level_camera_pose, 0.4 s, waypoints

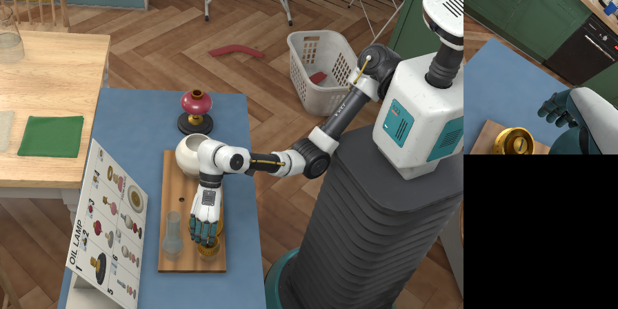R 52 1208 838, 0 100 0, -9 0 -100, 72, tips 15 4 124, 21 90 126, 4 91 125, -13 91 122, -27 92 108. Base. Camera 2121, 7 73 68, 100 -9 0
R513802460500600500491500400072t500500500i500500500m500500500r500500500l500500500 B500500500

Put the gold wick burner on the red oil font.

R513817459500600500491500400072
